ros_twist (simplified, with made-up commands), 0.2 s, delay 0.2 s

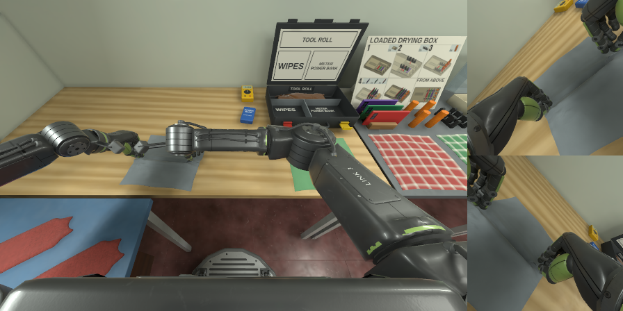R 463 158 32, 2 0 -100, 98 18 2, 0, tips 14 35 122, 22 49 125, 4 50 125, -13 51 122, -27 52 110. L 463 348 33, 2 -1 -100, -97 22 -3, 0, tips 14 -47 122, 22 -52 126, 3 -48 124, -13 -51 122, -28 -53 109. Base. Head 0 52. Camera 97 3 505, 61 0 -79, 0 -100 0

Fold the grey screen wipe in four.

right_twist: {linear: {x: -0.006, y: -0.011, z: -0.001}, angular: {x: -0.01, y: 0.01, z: -0.17}}
right_gripper: {position: 0.000}
right_thumb: {thumb_x: 0.004, thumb_y: 0.021, thumb_z: -0.003}
right_index: {index_x: -0.001, index_y: 0.007, index_z: -0.005}
right_middle: {middle_x: 0.000, middle_y: 0.017, middle_z: 0.001}
right_ring: {ring_x: 0.000, ring_y: 0.019, ring_z: 0.000}
right_little: {little_x: -0.005, little_y: 0.020, little_z: 0.000}
left_twist: {linear: {x: 0.010, y: 0.005, z: -0.002}, angular: {x: 0.00, y: 0.00, z: 0.04}}
left_gripper: {position: 0.000}
left_thumb: {thumb_x: 0.001, thumb_y: 0.022, thumb_z: 0.005}
left_index: {index_x: 0.002, index_y: -0.021, index_z: 0.009}
left_middle: {middle_x: -0.009, middle_y: -0.018, middle_z: 0.005}
left_ring: {ring_x: 0.000, ring_y: -0.020, ring_z: 0.000}
left_little: {little_x: 0.000, little_y: -0.020, little_z: 0.000}
cmd_vel: {linear: {x: 0.000, y: 0.000}, angular: {z: 0.00}}
head: {pan: 0.00, tilt: 0.00}
